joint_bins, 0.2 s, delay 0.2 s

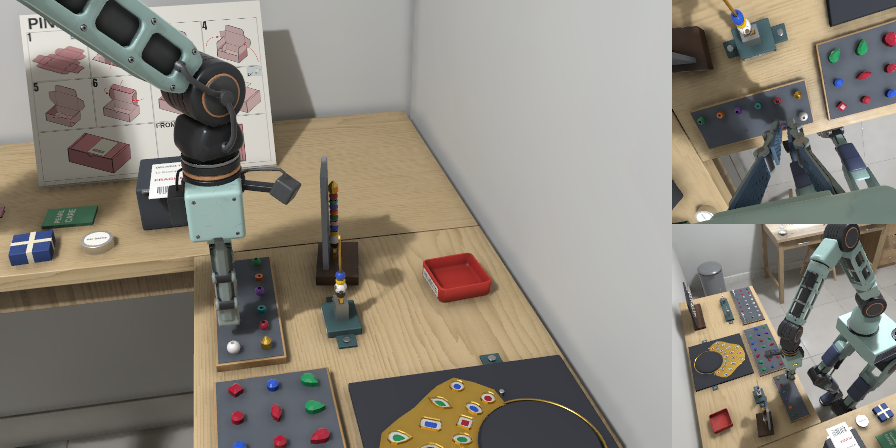R joints 21 26 35 115 -21 46 33, 454 65 56, -1 0 -100, -12 -99 0, 11. Torso joints 322. Base. Camera 404 -637 594, 22 82 -52, 96 -27 -2

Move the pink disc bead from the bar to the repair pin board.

125 132 125 130 124 123 131 10 128 128 128 128
